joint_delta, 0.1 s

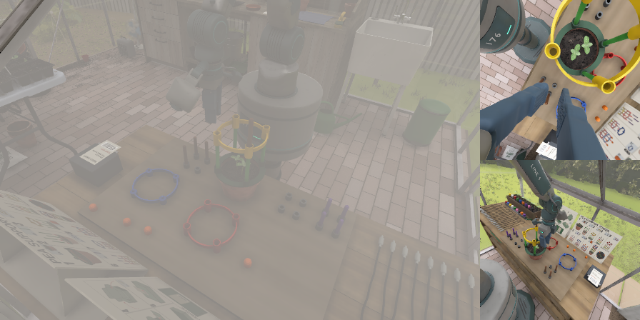R joints -6 11 129 0 40 69, 417 44 1081, 0 0 -100, 89 46 0, 22. Torso joints 276. Base. Camera 885 570 1533, -57 -49 -66, -68 73 4

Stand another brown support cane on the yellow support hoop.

R556523542500435443500 B500500500
